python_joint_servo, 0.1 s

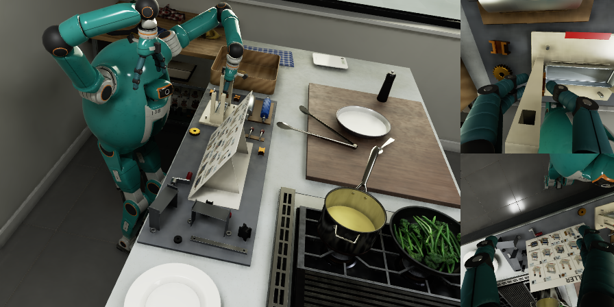R joints 4 143 42 93 -31 108 128, 277 -265 405, 0 0 -100, 0 100 0, 126, tips 0 -75 146, 12 74 147, -12 74 147. L joints 114 89 -101 126 -70 83 -22, 324 294 99, -13 6 -99, 22 -97 -8, 27, tips 0 23 145, 12 -22 147, -12 -22 146. Torso joints 483. Base. Camera 1018 -1273 1078, -29 73 -62, 89 45 10
right.servo_j([0.077, 2.492, 0.733, 1.626, -0.545, 1.884, 2.231])
right.gripper.move(0.126)
right.move_thumb(0.000, -0.075, 0.146)
right.move_index(0.012, 0.074, 0.147)
right.move_middle(-0.012, 0.074, 0.147)
left.servo_j([1.983, 1.549, -1.769, 2.204, -1.222, 1.445, -0.389])
left.gripper.move(0.027)
left.move_thumb(0.000, 0.023, 0.145)
left.move_index(0.012, -0.022, 0.147)
left.move_middle(-0.012, -0.022, 0.146)
torso.move(0.483)
base.move(0.000, 0.000, 0.000)

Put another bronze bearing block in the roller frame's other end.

left.gripper.move(0.033)
left.move_thumb(0.000, 0.025, 0.145)
left.move_index(0.012, -0.025, 0.147)
left.move_middle(-0.012, -0.025, 0.146)
